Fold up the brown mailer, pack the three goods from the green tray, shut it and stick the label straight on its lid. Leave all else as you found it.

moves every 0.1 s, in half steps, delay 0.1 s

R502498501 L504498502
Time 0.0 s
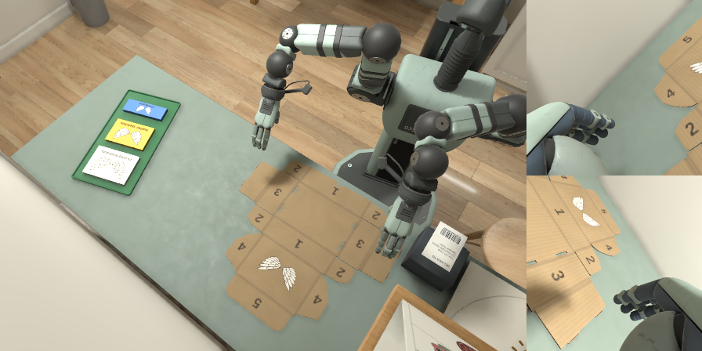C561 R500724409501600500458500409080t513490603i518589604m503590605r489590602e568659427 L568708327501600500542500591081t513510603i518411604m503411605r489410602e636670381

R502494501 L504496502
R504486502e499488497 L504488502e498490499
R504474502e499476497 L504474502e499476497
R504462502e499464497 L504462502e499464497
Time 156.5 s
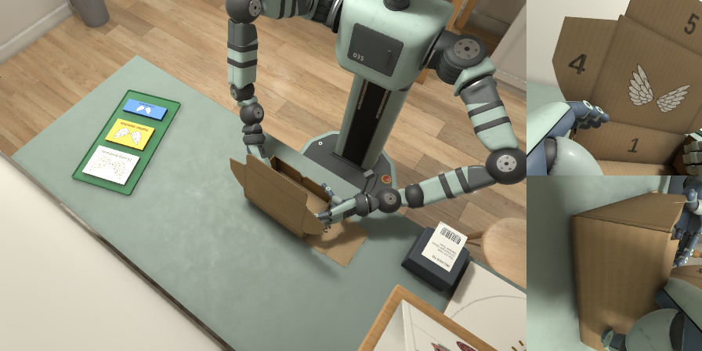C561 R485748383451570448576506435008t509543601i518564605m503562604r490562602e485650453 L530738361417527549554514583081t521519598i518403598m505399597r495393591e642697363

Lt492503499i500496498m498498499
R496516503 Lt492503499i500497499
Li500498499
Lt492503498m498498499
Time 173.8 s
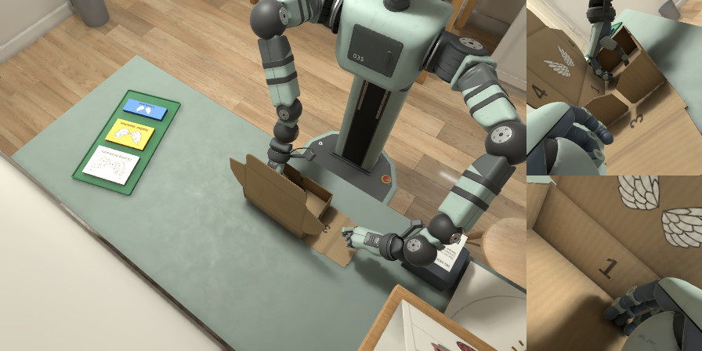C561 R503753374513598482436495424041t514513604i518564605m503570606r489568602e501650439 L557744334484598514587520456025t513486591i513434592m505464561r491466555e627668361

Rt500515497i500496499 Li500498499
Rt499506500i500503501m500497500 L496502498500502500500
Rt499487503i500507502m499500502r500499502
Rt498480503i500509501m499506503r500503502
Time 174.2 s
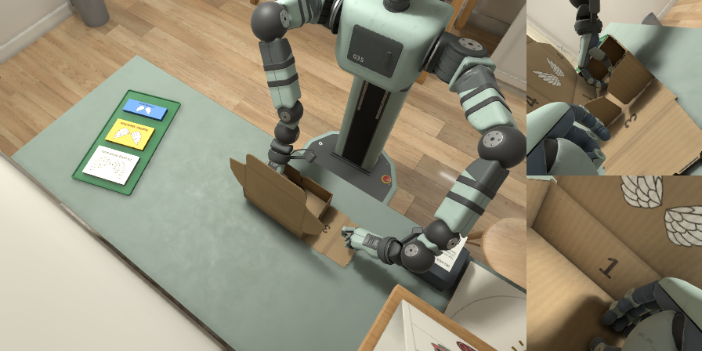C561 R503754374510598481436492424018t514529601i518559605m504562603r490564600e501651438 L557745333483598512583521448031t513491591i513431591m506464563r491466556e624671360

R502526510502498496500t498476503i500508500m499508503r500506502
R504526511t498473502i500505500m499510502r500507502 L499500502
Rt498472502m499510502r499508501
Rt498470501m500509502
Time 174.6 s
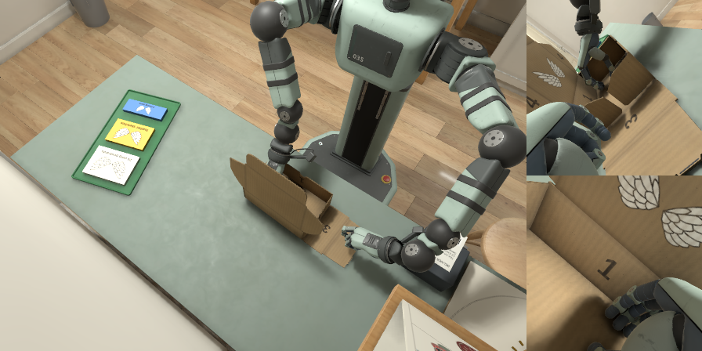C561 R503753374510597479436491424030t514524602i518567605m503566605r490566602e501651438 L557745333483598512583521448031t513491591i513431591m506464563r491466556e624670360

Rt498470500r499505500
Rt497469500m500504501r500499500 L499502502
Rt497469499m500503501r500497500 L499514502
Rt497468499 L496530503
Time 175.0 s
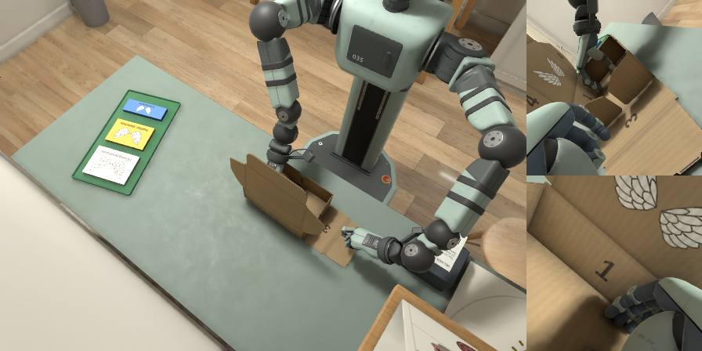C561 R502753373511597479436491424038t514519603i518568605m503571606r489571602e501651439 L557746333483598512583521448031t513491591i513431591m506464563r491466556e625670360

Rt497467498m499500500 L495536502
Rm500497499 L496536503
Rt496468497m500496499 L498530504
Rt496468496m500496499 L496522504
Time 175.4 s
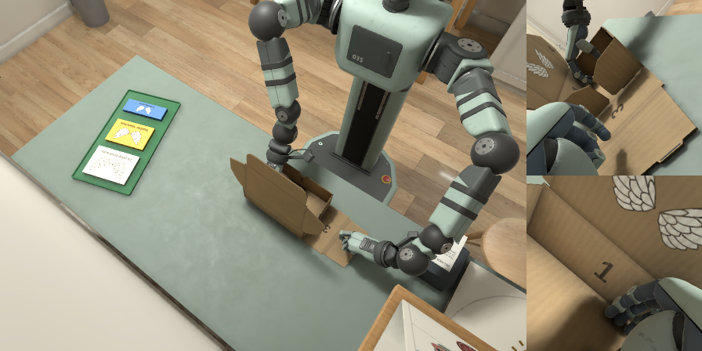C561 R502753373511597479436491424039t514518604i518568605m503570606r489568602e500651439 L556753333483598512583521448031t513491591i513431591m506464563r491466556e623675360

Rt496470496 L491514509
Rt496477496 L487506509
Rt496486497 L485504513
Rt495493498m501501499 L485504513
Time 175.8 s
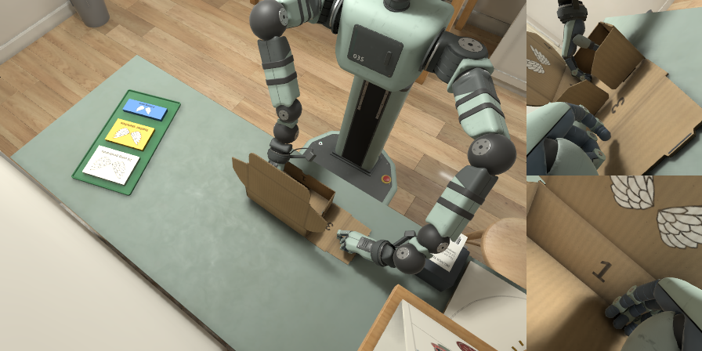C561 R503753374512597481436493424055t515499603i518568605m503566605r489568602e500651439 L555755335483598512583521448031t513491591i513431591m506464563r491466556e621677360

Rt495500499
Rt496504500 L492504507
Rt496506501r500499500 Lt501498499
Rt496507501m500501501
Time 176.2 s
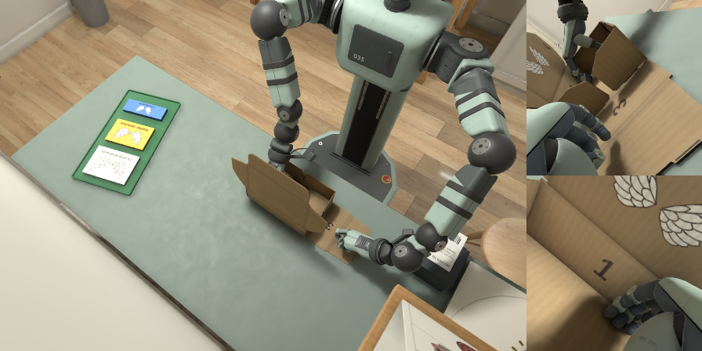C561 R503753374512597481436493424059t513496601i518568605m504567604r489570602e501651439 L554755335483598512583520448033t512493591i513431591m506464563r491466556e621676360

Rt495508501 Lt501497499
Rt495509500r501496500 L492502507502500501500
Rt495510500m499500501 L491500509
Rt495510500 L490498506503500504500t501497499
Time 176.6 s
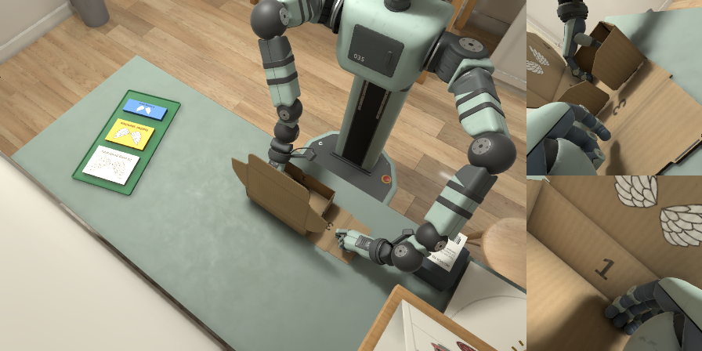C561 R504753374513598482436494423057t513499602i518568605m504568605r490569602e500651439 L554755335483598512583520448032t512492591i513431591m506464563r491466556e621676360

Rt495511500r500498500 L490496506506500505500
Rr499500500 L490496506509500509500t502496499
Rt495511499m500498500r500501500 L492494507510502512500
Rt495512499m500497500 L493492505513502515500t502495498
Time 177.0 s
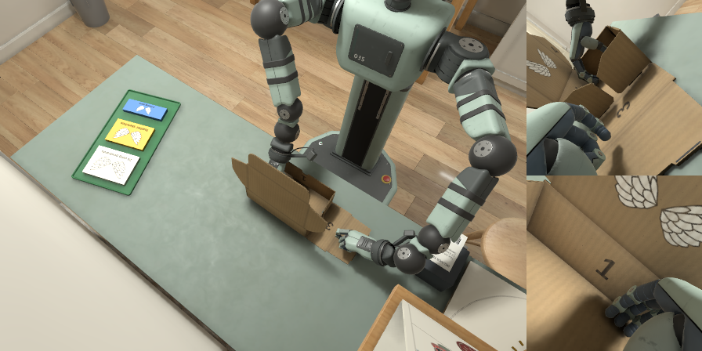C561 R504753375513598482436495423055t512501604i518568605m503569605r490567602e500650439 L554754335479596515582526450033t512493592i513431591m506464563r491466556e622678360

Rt495513499r500501500 L493492505514500516500
Rt495514499 L492490507517500520500
Rt496516499m500496500 L492488507517502520500
Rt497515499 L489486508512500512500
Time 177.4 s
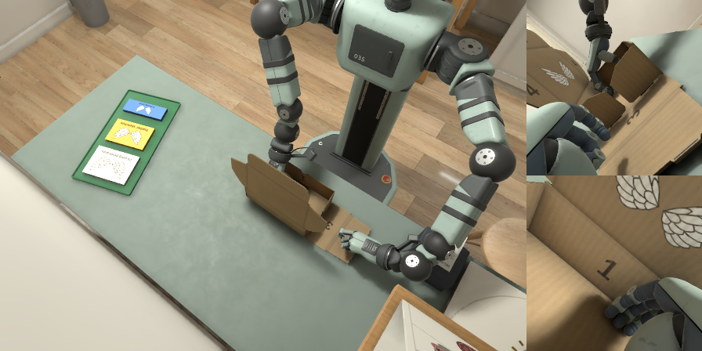C561 R504753374514598483436495423052t510503604i518568605m503567605r490568602e500650439 L554752335467591525578542453031t512491591i513431591m506464563r491466556e625686360

Rt499515499 L486482511503500504500
Rt500514499 L479474516499502497500t502496498
Rt502513500m501500500 L475472519495502493500
Rt503512500 L468474524491502487500
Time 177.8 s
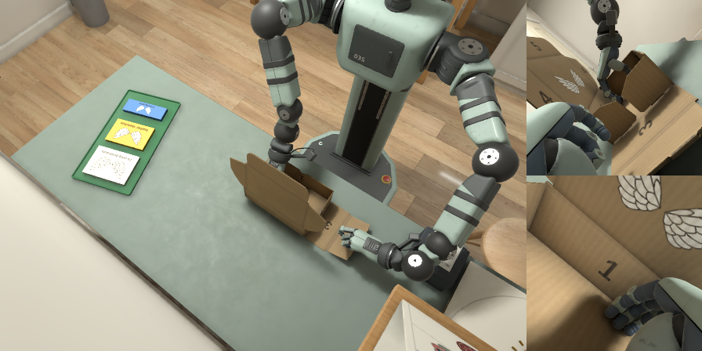C561 R504753374513598483436495423045t508509603i518568605m503566605r490568602e500650439 L553747336465590526577543454030t513490591i513431591m506464563r491466556e627685360

Rt504513501m501501500 L461480530487502480500t502498499
Rt505513501 L454486535485502477500e472434506
Rt506512501m500501500 L456496534483502476500t502499499e469440509
Rt506512501 L488506505490502484500t502500499e484472505
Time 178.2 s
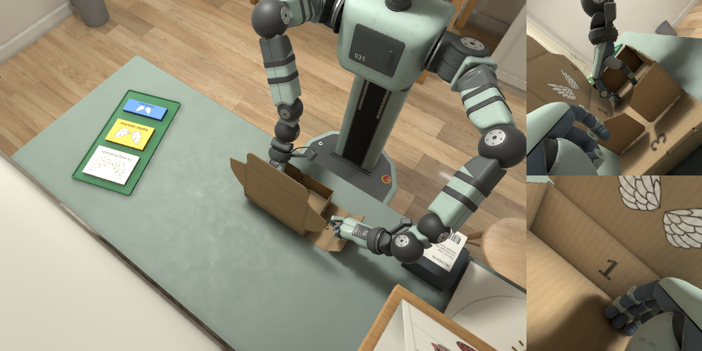C561 R504753375513598482436495423043t509512604i518568605m504567605r490568602e500650439 L547741340478596515582526449028t513488590i513431591m506464563r491466556e623671360

Rt506511500m499501500 L523514471t502502500e503506499
L543532459t501503500e511528496
Rt503512500 L541548462500500500500t499503500e506536496
L524558478t498503500e499542493
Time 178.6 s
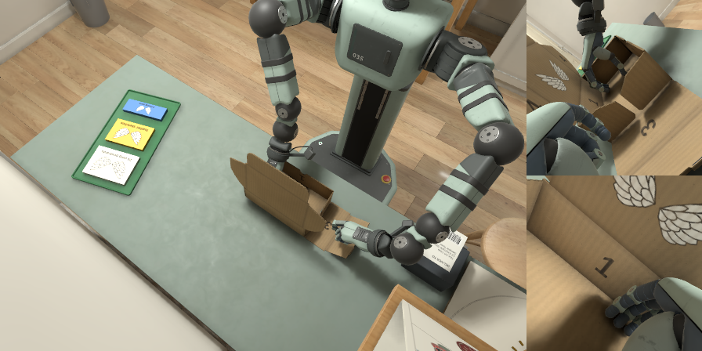C561 R503753375513598483436495423044t512511604i518568605m503568605r490568602e500650439 L552745336483598512583521448029t515489590i513431591m506464563r491466556e622669360

L504554493t498502500
Rt505512500 L484538510
L470516521
Rt506513500 L473496518
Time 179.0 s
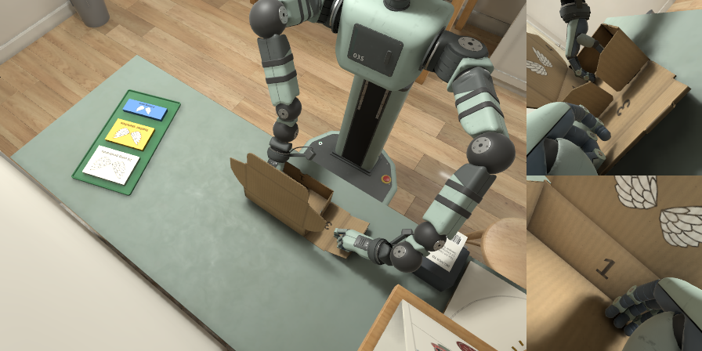C561 R503753375513598483436495423044t511510605i518568605m503568605r490568602e500650439 L552754336483598512583521448031t513490591i513431591m506464563r491466556e621677360

L484480510
L486464506
Rt506513499 L481452511
L471442519
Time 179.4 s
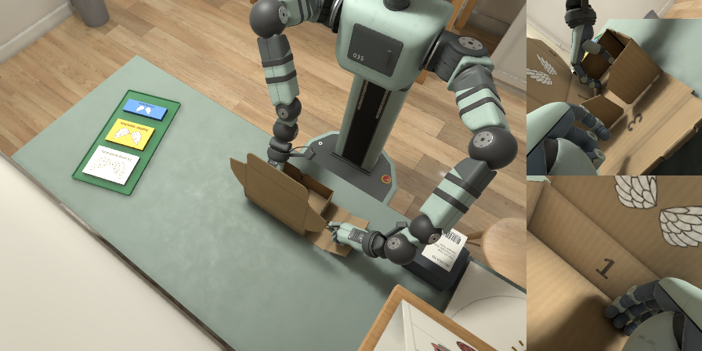C561 R503753375513598483436495423044t511511605i518568605m503568605r490568602e500650439 L549748339483598512583520448031t513491591i513431591m506464563r491466556e620673360

Rt507513499 L461436525
L447438534
L439448541
R501532498t507513499 L434460548502500501500
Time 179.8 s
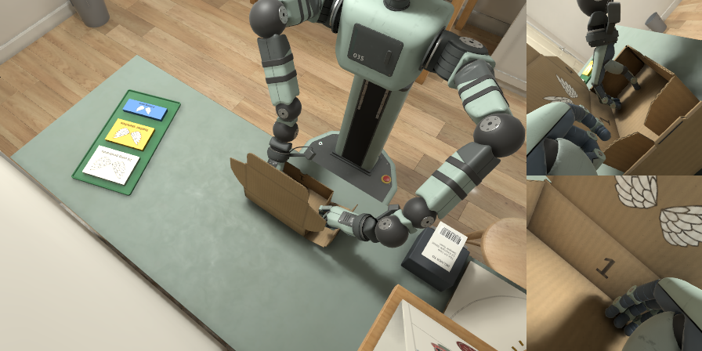C561 R503753375513598483436495423044t512511604i518568605m503568605r490568602e500650439 L540735346483598512583520448031t512491591i513431591m506464563r491466556e619663362

L433474549
Rt507513499 L434490548t501500500
Rt508513499 L437502547e464504505
L441514542
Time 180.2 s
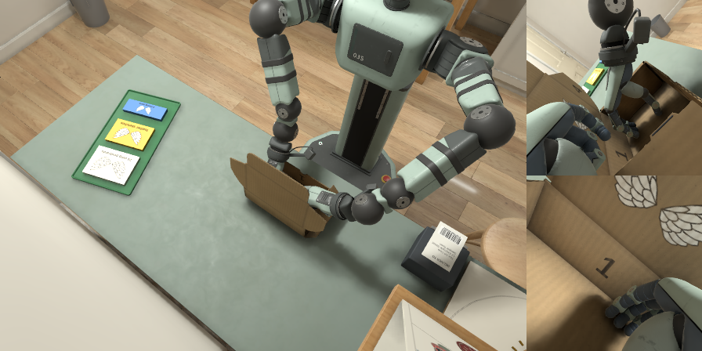C561 R503753375513598483436495423044t512511604i518568605m503568605r490568602e500650439 L527730357483598512583521448031t512491591i513431591m506464563r491466556e612659364

L450520538
L458524531
Rt507513500 L469522522
L482514509
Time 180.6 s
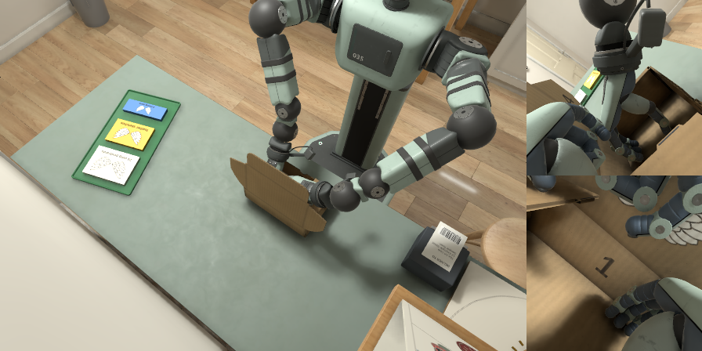C561 R503753375513598483436495423044t513511604i518568605m503568605r490568602e500650439 L517734365483598512583520448031t513491591i513431591m506464563r491466556e605661365

L493508501
hold
hold
R504530497499502502500 L530460470499500502500
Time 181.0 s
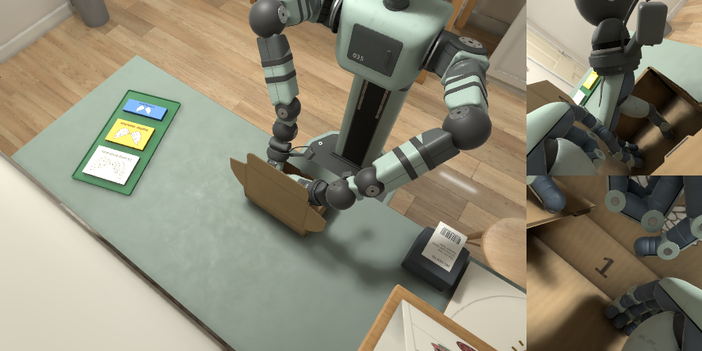C561 R503753375513598483436495423044t513511605i518568605m503568605r490568602e500650439 L516734367483598512583521448031t513491591i513431591m506464563r491466556e603662366

R504530497500502500500 L564424442496500507500
R504528497500500500500 L595438424490498520500
Rt507514499 L614480418483498530500
R505526498499500502500t506514499 L621504413480498535500e626522493
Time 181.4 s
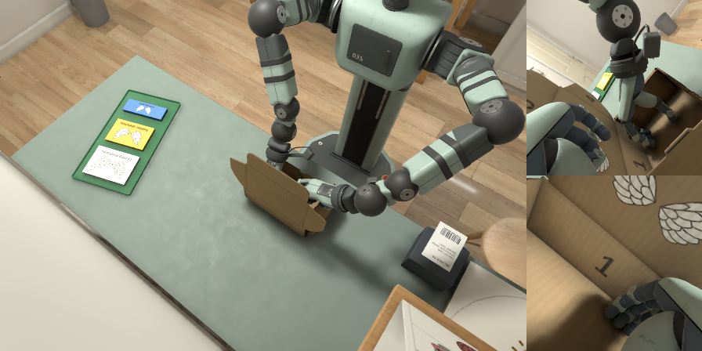C561 R503753375515598484436497423044t513510605i518568605m503567605r490568602e500650439 L530723355473596506581526447031t513491591i513431591m506464563r491466556e616656365

L619510412480500537500e619540499
L618514415480500537500
Rm501500501 L611516419480498537500
Rt506514498 L570512450487498522500
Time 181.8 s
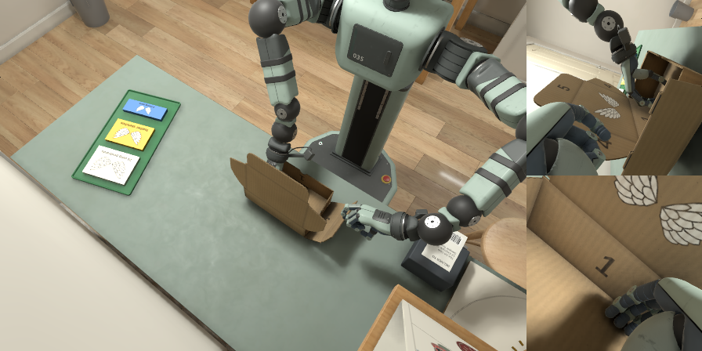C561 R503753375514598485436497423044t513511605i518568605m503568605r489568602e500650439 L554724335447585493572540443031t513491591i513431591m506464563r491466556e641663364

L525506481
hold
Rm500501502
Rt500502500r500502501
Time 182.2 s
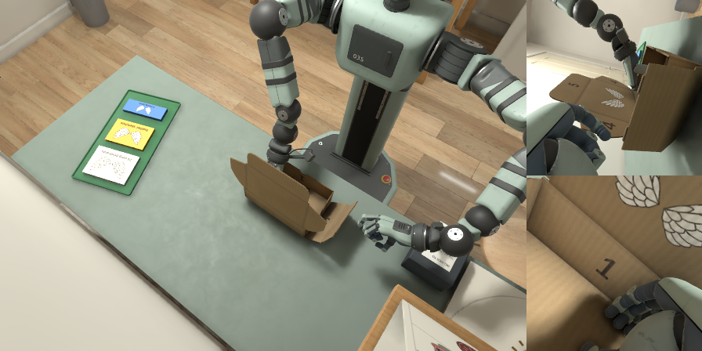C561 R503753374513598483436495423031t518522603i518568605m504565604r490567601e500651439 L560725330442581489570542442031t513491591i513431591m506464563r491466556e648667365

Rt498498501m500504503r500502502
Rt497495501 L499498502
Rt495492501m499505503 L499498502
Rt495490501
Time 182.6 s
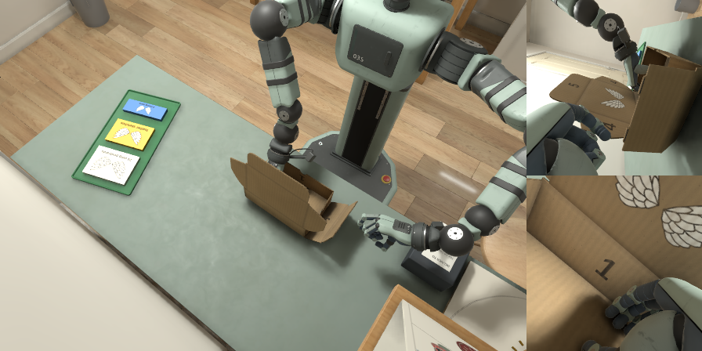C561 R503753374512598482436494424031t518523603i518568605m504565605r490567602e501651439 L560725331442581489570542442031t513491591i513431591m506464563r491466556e648667365

Rt494488501m499506503r499503501 L497500501
Rt494487501
Rt494486501m499507502r500503501
Rt494486501
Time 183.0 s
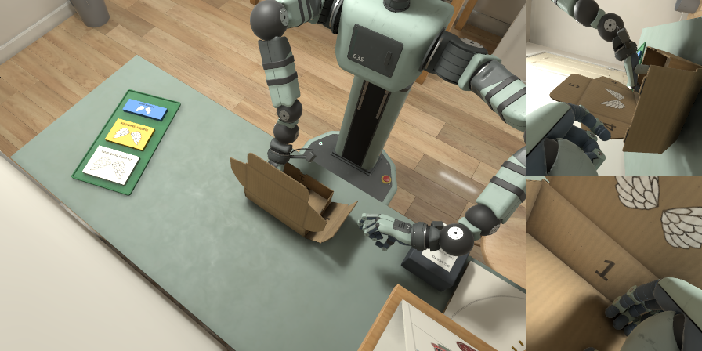C561 R503753374512598482436494424035t515518604i518568605m503565605r489568602e501650439 L560725331442581489570542442031t513491591i513431591m506464563r491466556e648667365

Rt494485501m500508502 Lt500501501i500498501
Rt494485500r500502500 Lt500508506i500489503m499497509r500500505
Rt495485500 Lt501519509i501474503m498477529r499494523
Rt495486500 Lt500530504i504467499m498445532r498460541
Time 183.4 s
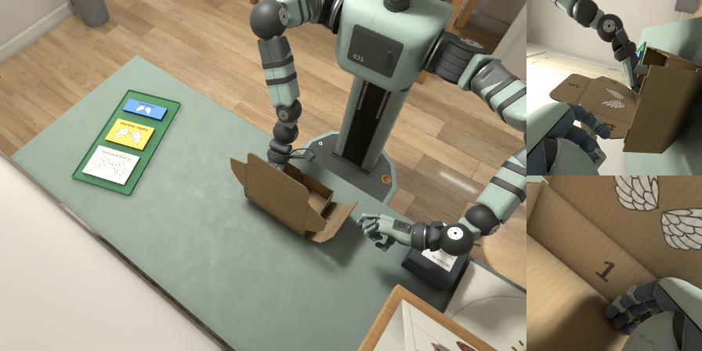C561 R503753374513598483436495424041t512514604i518568605m503568606r489570603e500650439 L560725331442581489570542442040t513495595i513424594m505462568r491466559e648667365

Rt496487500r500499499 Lt499532492i505472495m499433518r497436531
Rt497488500r500498499 Li504484495m500450501r498435510
Rm500504501 Lt499512491r501460494
Rr500499500 Lm500490495
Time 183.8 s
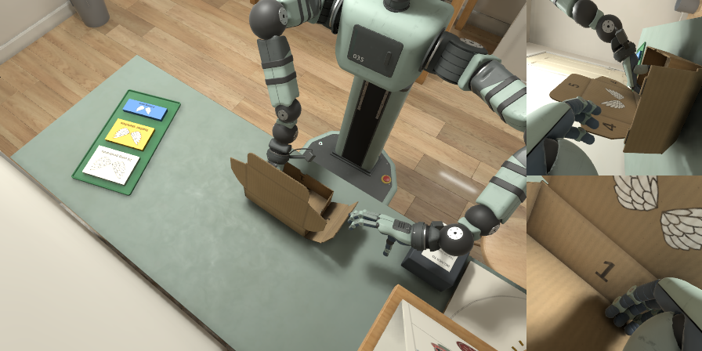C561 R503753374514598483436496423048t510508605i518568605m503569606r489569602e500650439 L560725331442581489570542442081t512527593i517391590m503396594r488403595e648667365

Rt500493500m500503501 Lr501491494
Rt501495500 Lr500494496
Rt501497500m500502500 Lt500497503i500504503m500503503r500503503
Rt502500500 Lt500493506i500508506m500508506r500509508
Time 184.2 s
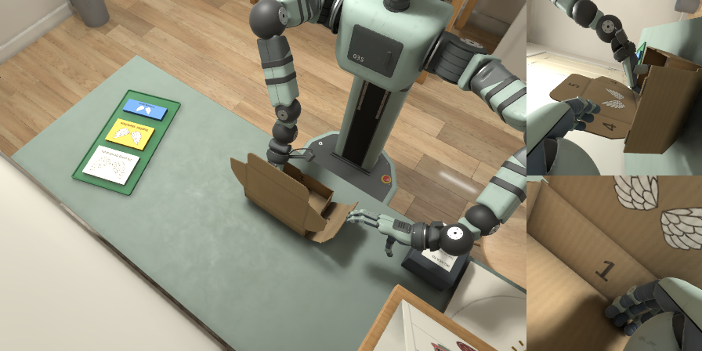C561 R503753374514598483436496423053t510503605i518568605m504570606r489568602e500650439 L560725331442581489570542442081t512531589i518390590m503390591r490390588e648667365

Rt502502500m500501500 Lt500490508i500511508m500511508r500512509
Rt502504500 Lt500490507i500511508m500511508r500512507
Rt502505500m499500501 Li500511508m500511508r500511506
Rt503507501m499499501 Lt500495503i500511507m500511507r500511504
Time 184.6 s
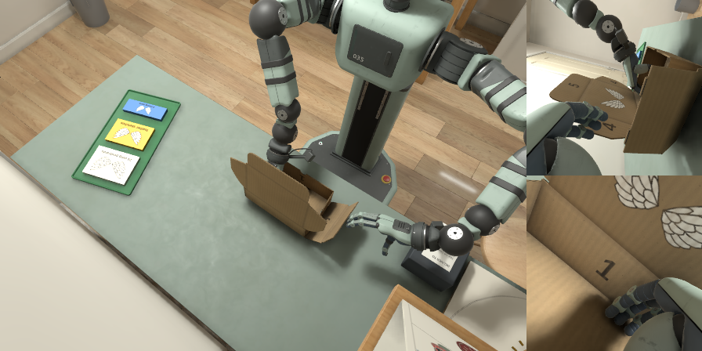C561 R503753374514598484436496423053t511503604i518568605m504570605r489568602e500650439 L560725331442581489570542442081t512521598i518402599m503402600r490404599e648667365

Rt503508501m499498501 Lt500495503i500512505m500511504r500511503
Rt504510501 Lt500494503i500512503m500512501r500510501
Rt504511500m499497500 Lt500493503i500510501m500511500r500510500
Rt504512500m499496500 Lt500493503i500507499m500511500r500505500
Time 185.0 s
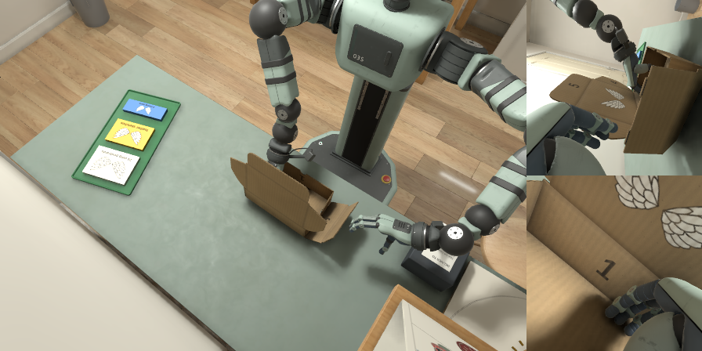C561 R503753374514598484436496423053t511504604i518568605m504571605r489568602e500650439 L560725331442581489570542442081t513514602i517419607m504416605r490417602e648667365

Rt505513500m498495500 Lt500492502m500505500r500505500
Rt505515500m498494500 Lt500491502i500499499m500504500r500504500
Rt505516500m498493500 Lt500492501i500501500
Rt506517500 Lt500494500
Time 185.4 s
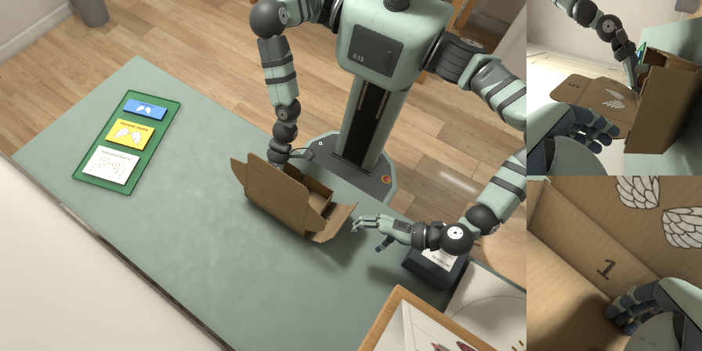C561 R503753374514598484436496423052t511505604i518568605m503571605r489568602e500650439 L560725331442581489570542442068t512504605i517423605m504424605r490424602e648667365

Rt506518499m499492500 Lt500496500
Rt506519499 Lt500496500
Rt505518499 Lt500497500i500502500m500502500
Rm500493501 Lt501485500i500508500m500505500
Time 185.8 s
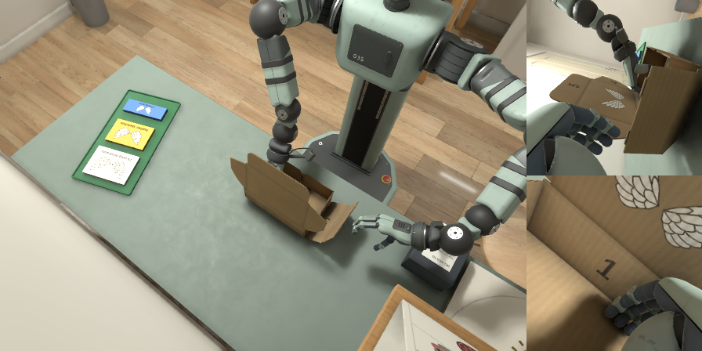C561 R503753374514598483436496423043t515512604i518568605m503568605r489568602e500650439 L560725331442581489570542442061t513498605i517425605m504425605r490425602e648667365

Rt501511499 Lt500499500i501500500m499500500
Rt499507499 Lt500501500i500498500m500499500
Rt498501500
Rt497498500r500502501 Lm500499500
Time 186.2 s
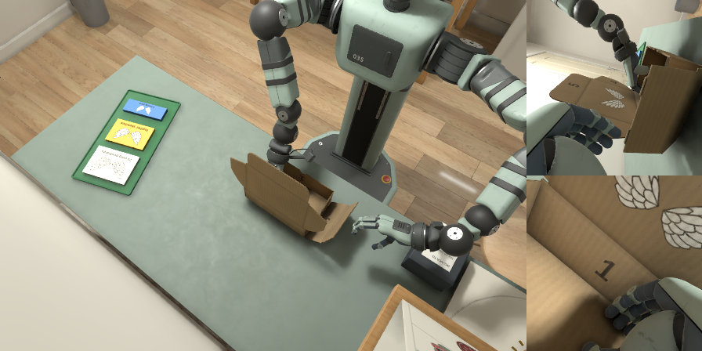C561 R503753374512598482436494423031t517523604i518568605m503566605r489567602e500651439 L560725331442581489570542442056t513494605i518426606m503426605r490425602e648667365

Rt496495501m500497502
Rt495493501r500503501
Rt494491501m501498502
Rt494490501r500503500
Rt493488501
Rt493487500m501499501r500502500
Rt493486500m501500501r500499500
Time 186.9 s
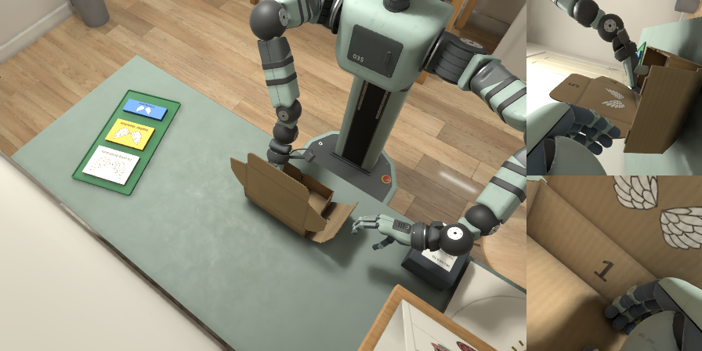C561 R502753374512598482436494424035t516519604i518568605m503565605r490569602e501650439 L560725331442581489570542442057t513495605i517426606m503426605r490425602e648667365

Rt493486500
Rt493487500m500501501 L499502502
Rt493487500m500502501 L495522506500498500500
Rt493487500 L488546512500496500500
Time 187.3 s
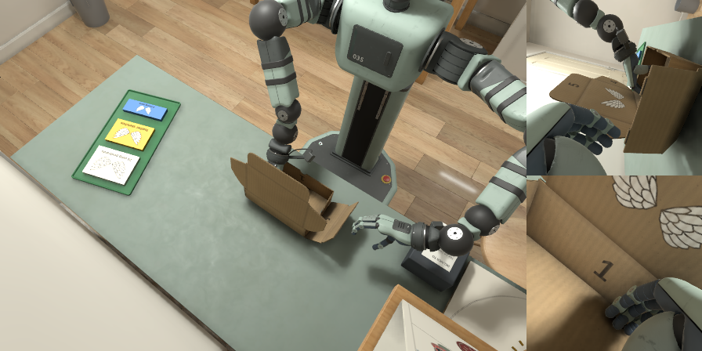C561 R502753374513598482435495424039t513514604i518568605m503565605r490569602e500650439 L560725331442581489570542442057t513495605i517426606m503426605r490425602e648667365

Rt494487500m501502501 L480556517500496500500
Rm501502501 L474552521
Rt497488500m501503501 L465534525500498500500
Rt498490500 L457514532
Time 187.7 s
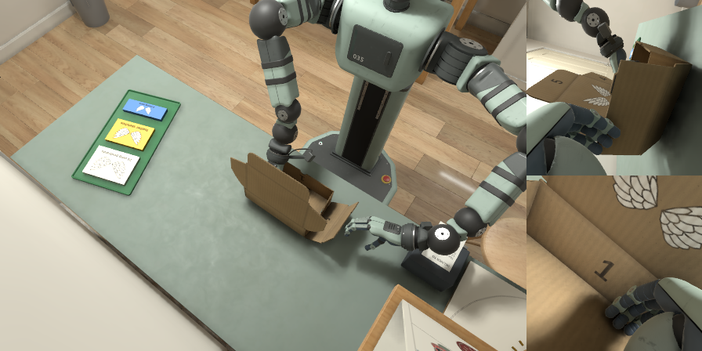C561 R503753374513598483436496424043t509511604i518568605m504566605r490568602e500650439 L557736334442581488571542444057t513495605i517426606m503426605r490425602e645671363

Rt500492501m500503501 L454494535
Rt501494501 L451484536
Rt503496501m500503501 L449484535
Rt504496501m500503501 L448490537e478496496
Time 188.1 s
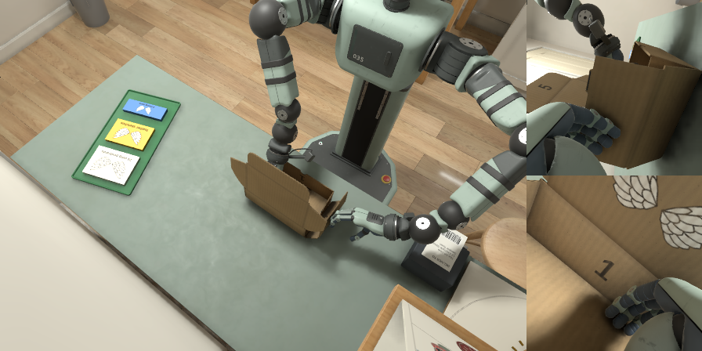C561 R503753374514598484436496423047t508507604i518568605m504567605r490568602e500650439 L548736341442581487572542444057t513495605i517426606m503426605r490425602e641669362

Rt505497501 L448500537
Rm499504501 L447508539
Rt506498501 L451520536i501499500
Rt507499500 L457528532
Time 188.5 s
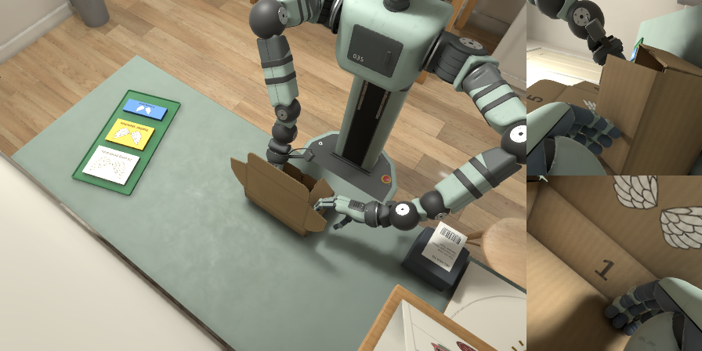C561 R503753374514598484436497423047t508508605i518568605m504567606r490568602e500650439 L537735349442581487572542444056t513495605i517427606m503426605r490425602e635669361

Rt508499500 L471524522500500500500i501497500
Rm499503500
Rt509501501 L497504501
hold
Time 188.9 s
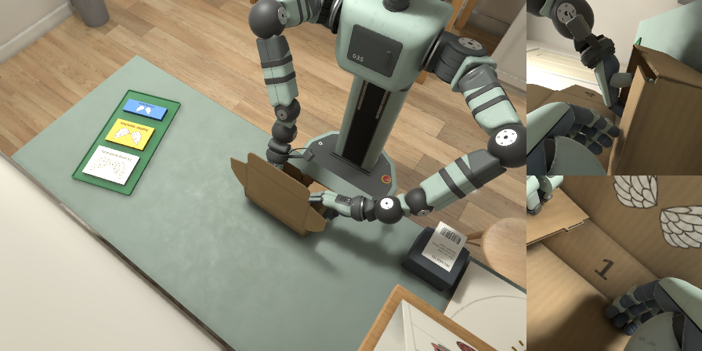C561 R503753374514598484436496423048t509508604i518568605m504569605r490568602e500650439 L531739354442581488571543444058t513495605i517424605m503426605r490425602e630671360

Rt509502501 Lm500501500r500502500
Rt510502501m499500501 L492504503t500497500i500504500m500505500r500505500
Rt510503501 L486508506498500499500r500505500
Rt511503501 L487510505495498497500t500496500i500505500m500505500r500505500
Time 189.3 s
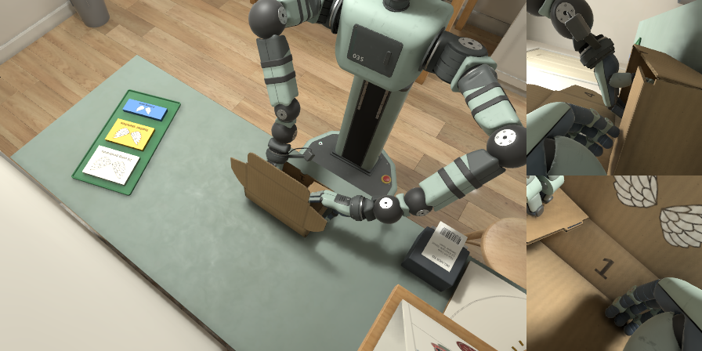C561 R503753374514598484436496423048t510508604i518568605m503570605r490569602e500650439 L531739355442581488571543444055t513494605i517426605m503428605r490428602e629671360

Rt511504501m499499501 L490510502487496494500t500497500i501500500m500505500r500505500
L494510499480496490500t500497500m500505500r500505500
Rt511505500m499498500 L495512497475496488500t500497500m500505500r500505500
Rt512505500 L497514496473496487500t500496500i500499500m500501500r500505500
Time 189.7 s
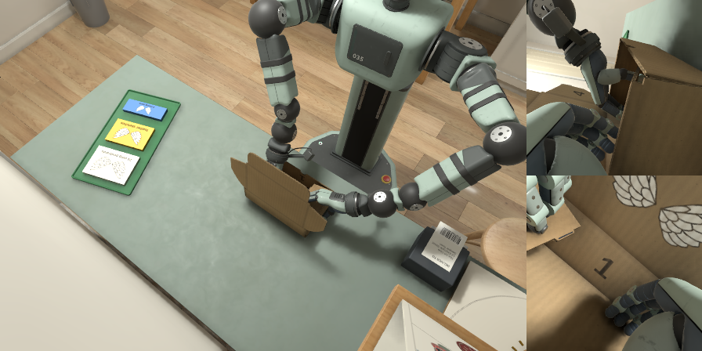C561 R502753375514598484436496423047t511509605i518568605m503570606r490568602e500650439 L529741355446581477574533442048t513491605i518427605m503434605r490434602e626669361

Rt512506500 L500514496471498486500t500496500m500499500r500505500
Rm499497500 L500512496473498487500t500496500r500505500
Rt512507500 L500512496475498488500t500496500r500505500
L504512493476498490500t500496500r500505500
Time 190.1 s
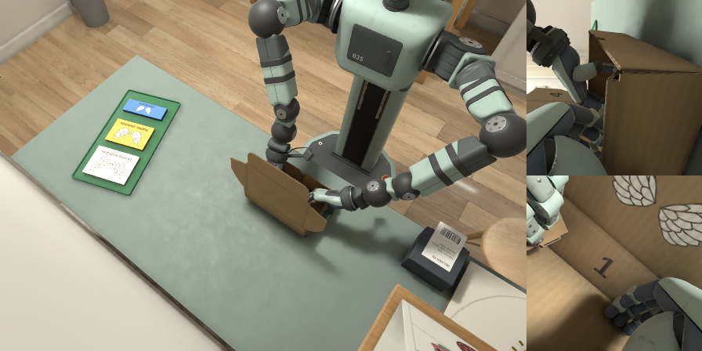C561 R502753375514598484437496423047t512509604i518568605m503569605r490568602e500650439 L529744354454579460578514438044t513486605i518425605m503433605r490440602e622663362

Rt512508500m500496501 L504510491478500491500t500495500r500505500
Rm500497501 L507506490478500491500t500495500r500505500e492492503
Rt503505500m500497501 L510504489476500490500t500495500r500505500
Rt501503500 L509502491483500494500t500495500r500502500
